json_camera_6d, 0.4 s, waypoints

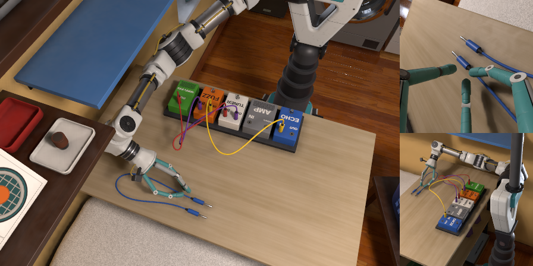R -53 184 1092, 70 60 38, -58 18 79, 19, tips 0 -25 200, 10 6 199, -10 5 200. Base. Camera 1842, -2 -53 -84
{"arm": {"position": [-0.053, 0.184, 1.092], "rotation": [-0.408, 0.776, -0.481, -0.582, 0.185, 0.792], "gripper": 0.019, "thumb": [0.000, -0.025, 0.200], "index": [0.010, 0.006, 0.199], "middle": [-0.010, 0.005, 0.200]}, "base": [0.000, 0.000, 0.000]}

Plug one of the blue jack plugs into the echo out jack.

{"arm": {"position": [-0.022, 0.211, 1.107], "rotation": [-0.395, 0.782, -0.482, -0.583, 0.192, 0.789], "gripper": 0.019, "thumb": [0.000, -0.025, 0.200], "index": [0.009, 0.006, 0.199], "middle": [-0.010, 0.005, 0.200]}, "base": [0.000, 0.000, 0.000]}
